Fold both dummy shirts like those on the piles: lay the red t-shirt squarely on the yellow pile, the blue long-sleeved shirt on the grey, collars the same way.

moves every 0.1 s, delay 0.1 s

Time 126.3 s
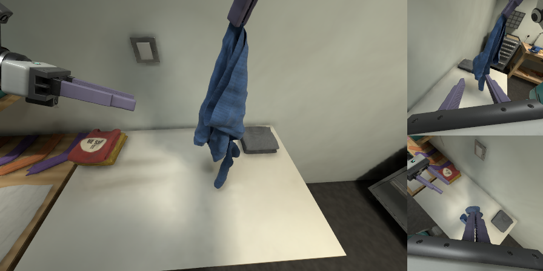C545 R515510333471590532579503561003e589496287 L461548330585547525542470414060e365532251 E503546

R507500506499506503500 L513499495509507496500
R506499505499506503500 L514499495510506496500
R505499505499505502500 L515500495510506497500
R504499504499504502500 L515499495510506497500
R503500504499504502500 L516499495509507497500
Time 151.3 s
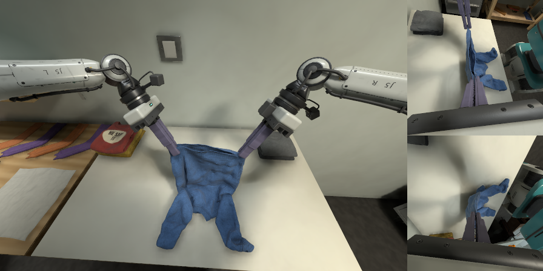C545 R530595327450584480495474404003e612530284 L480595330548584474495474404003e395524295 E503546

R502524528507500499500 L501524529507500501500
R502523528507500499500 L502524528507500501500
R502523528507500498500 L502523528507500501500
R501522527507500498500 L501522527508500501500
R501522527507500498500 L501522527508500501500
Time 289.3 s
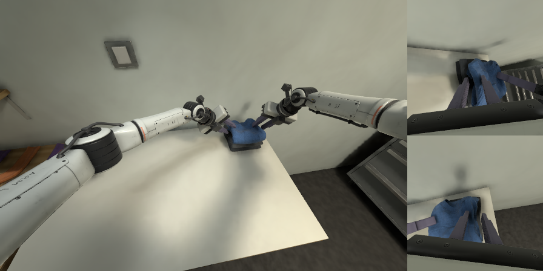C545 R569623391478587544595529489036e600540293 L533623387561569539572431509036e442562306 E503546

R513499502501501498500 L488502499499500502500
R513499502501502499500 L488502499499501502500
R511500501501502499500 L488502498
R509499500501502498500 L490501498499501502500
R507497500 L490499498498501503500
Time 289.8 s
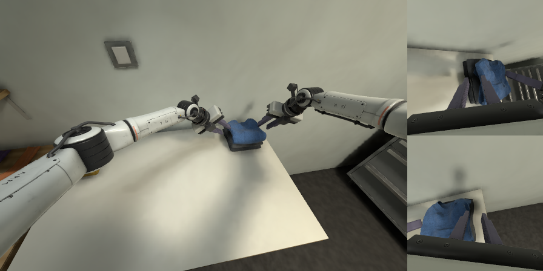C545 R575622392483587546596526487036e602539292 L526624386559572538575434509036e437561306 E503546

R506496499499501500500 L491496498498501504500
R506494498 L492494496498501504500
R506490497499500500503 L493491495497501504503
R505487496499500500503 L493487494497502504500
R505486495498501500500 L494485493498502504500
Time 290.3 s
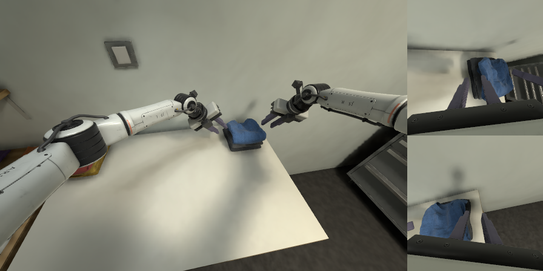C545 R578618391483588545596526486036e604537290 L522620384554577533579440510036e435557307 E503546

R505485494 L494482492498501504500
R504483493499501500500 L494481492497501505500
R504482492499501500500 L494479492497501505500
R503483493498501500500 L496480491498501504500
R501489496 L498487494499501502500
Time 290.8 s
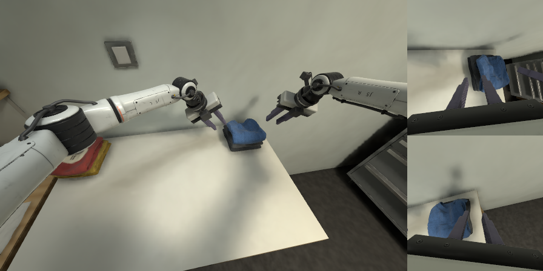C545 R581609387484589543595525483039e608531287 L519609379548583529584447511039e431548309 E503546

hold
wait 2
L500500500
hold
R500500499
R499501499
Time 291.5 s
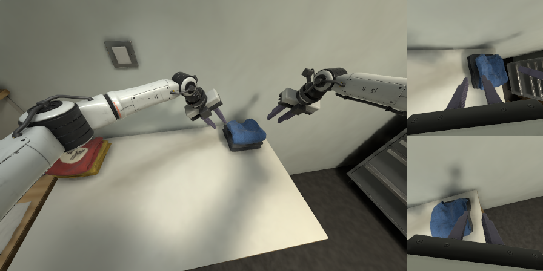C545 R581608387484589542595525483039e609530287 L519608379548583528584448510039e431548309 E503546

hold
R500500500
Re499496500
hold
R493500501500499500495 L506500503501500499495
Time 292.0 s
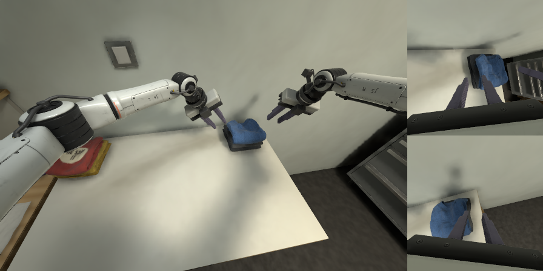C545 R581608386484589542595525483039e608529287 L519608379548583528585448511039e431548309 E503546

R482502504500498500500 L518500508502499497500
R475504506500498501489 L526502511502499496490
R474504506500498502500 L526503512502498496500
R476504506500498502485 L524504511503498496494
R478505506501498501500 L522504510503498496500
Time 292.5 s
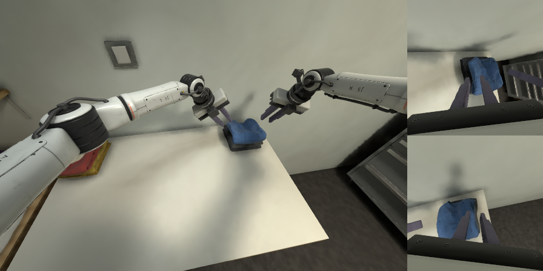C545 R570609389481589542595527486023e602531291 L529609383552579532581442511023e442550309 E503546

R481506504501498501495 L519505509503498496494
R484506504500498501500 L516506507503498496500
R489507503500498501494 L512506505503498496495
R491508502500498502500 L507506504503499496500
R496509501 L504508502503499497500
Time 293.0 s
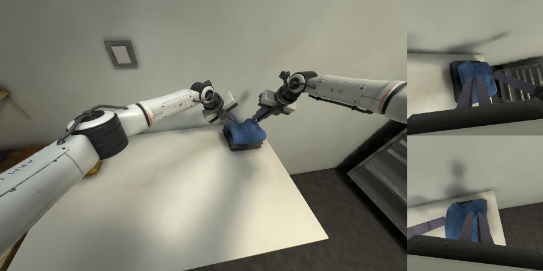C545 R561613391478588541595529490012e598534294 L538612387557573537576436510012e449554307 E503546

R499511500 L502510501
R500513500 L501513500
R500515500501499500500 L500516500
R500517500 L500517500
R500516500500500500500 L500516501500500499500
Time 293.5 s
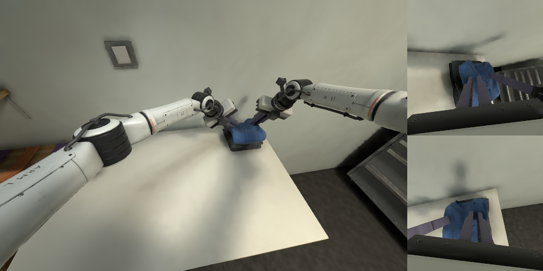C545 R560620391476588541595530491012e597539295 L539619388558572539575434509012e451558306 E503546

R499513500 L500514500
R500510500 L499510500
R501506500 L500506500
R500504500
L500502500
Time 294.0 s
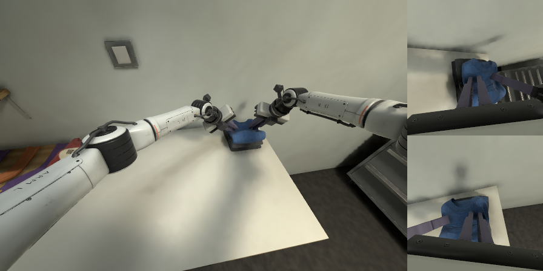C545 R561625392476588542595530491012e596541295 L539624388559571539574434509012e452561305 E503546

hold
hold
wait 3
R501497496 L500495497
R503490493 L499489494
R503487492 L499486492
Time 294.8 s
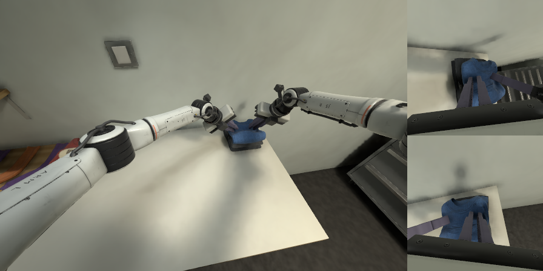C545 R561623390476588541595530491012e598539294 L539622386558571539574434509012e449560306 E503546

R503485493 L499485492
R503486493e509486496 L500485492
R503485493 L500486492
R503485493 L499486492
R503487493 L499487492
